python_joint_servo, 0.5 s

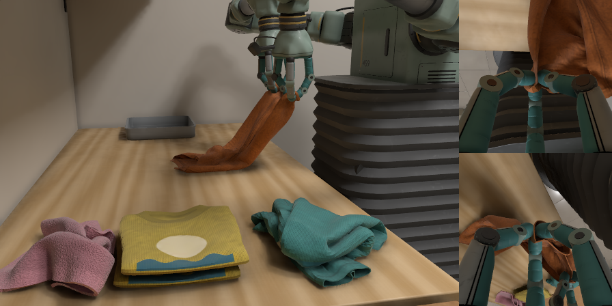R joints 98 36 -81 132 141 -107 12, 330 -100 178, -7 12 -99, -50 86 14, 3, tips 0 -10 144, 8 4 143, -8 4 143. L joints 106 26 -91 128 -100 94 17, 331 44 177, -7 -12 -99, 57 -82 6, 2, tips 0 10 144, 7 -4 143, -7 -4 143. Torso joints 266. Base. Camera 659 992 289, -18 -95 -24, -98 19 0
right.servo_j([1.713, 0.625, -1.415, 2.310, 2.459, -1.863, 0.204])
right.gripper.move(0.003)
right.move_thumb(0.000, -0.010, 0.144)
right.move_index(0.008, 0.004, 0.143)
right.move_middle(-0.008, 0.004, 0.143)
left.servo_j([1.849, 0.459, -1.589, 2.231, -1.752, 1.635, 0.300])
left.gripper.move(0.002)
left.move_thumb(0.000, 0.010, 0.144)
left.move_index(0.007, -0.004, 0.143)
left.move_middle(-0.007, -0.004, 0.143)
torso.move(0.266)
base.move(0.000, 0.000, 0.000)

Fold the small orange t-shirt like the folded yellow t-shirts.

right.servo_j([1.708, 0.617, -1.424, 2.255, 2.469, -1.882, 0.168])
right.gripper.move(0.016)
right.move_thumb(0.000, 0.010, 0.131)
right.move_index(-0.017, -0.010, 0.123)
right.move_middle(0.016, -0.009, 0.123)
left.servo_j([1.850, 0.461, -1.601, 2.189, -1.751, 1.640, 0.252])
left.gripper.move(0.017)
left.move_thumb(0.000, -0.010, 0.131)
left.move_index(-0.018, 0.010, 0.123)
left.move_middle(0.017, 0.010, 0.123)
